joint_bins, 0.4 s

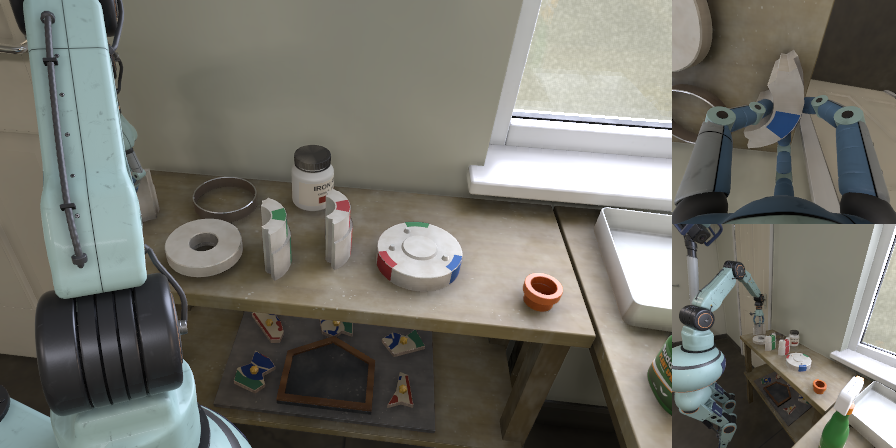R joints -45 36 88 -6 51 -38, 386 393 96, 0 0 -100, 7 100 0, 34, tips 0 -22 146, 23 13 146, -23 13 146. Torso joints 291. Base. Camera -242 -322 693, 72 30 -62, 40 -92 3

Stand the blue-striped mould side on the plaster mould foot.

128 123 128 128 133 130 33 128 130 127 127 128 127 130 127 127 128 128 128 128
